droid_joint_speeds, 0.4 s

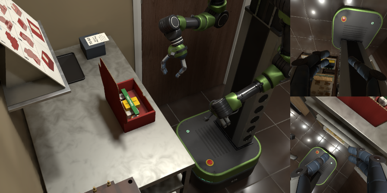R joints -13 -16 128 43 -109 67, 360 -60 943, 33 19 -92, 68 -73 9, 43, tips 0 -31 145, 12 30 146, -12 30 146. L joints -1 -26 96 39 -91 95, 171 155 719, -40 1 -92, 2 -100 -3, 43, tips 0 31 146, 12 -29 146, -12 -30 147. Torso joints 691. Base. Camera 960 918 2013, -29 -61 -74, -90 43 0

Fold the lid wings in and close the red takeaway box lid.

[-0.04, 0.00, 0.01, -0.02, 0.02, 0.03, 0.66, 0.000, 0.000, 0.000, 0.000, 0.000, 0.000, 0.000, 0.000, 0.000, 0.05, -0.01, 0.00, -0.01, -0.02, -0.04, 0.66, 0.000, 0.000, 0.000, 0.000, 0.000, 0.000, 0.000, 0.000, 0.000, 0.000, 0.001, -0.002, -0.001]
